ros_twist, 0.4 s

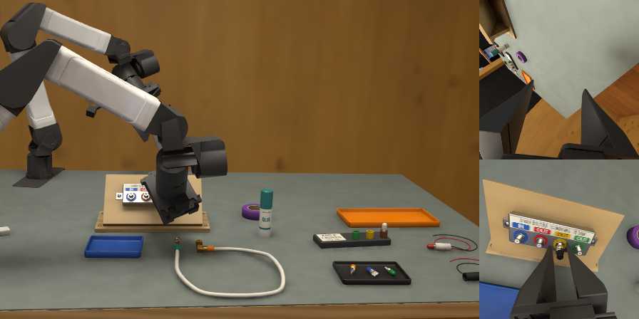R 435 -33 899, -12 69 -71, 84 46 30, 22. L 318 349 944, 60 -40 -69, -7 84 -54, 75. Camera 636 -1193 1255, -4 97 -23, 100 5 5

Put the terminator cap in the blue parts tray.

right_twist: {linear: {x: 0.005, y: -0.004, z: 0.006}, angular: {x: -0.21, y: 1.17, z: -1.22}}
right_gripper: {position: 0.022}
left_twist: {linear: {x: 0.000, y: 0.000, z: 0.000}, angular: {x: 0.00, y: 0.00, z: 0.00}}
left_gripper: {position: 0.075}
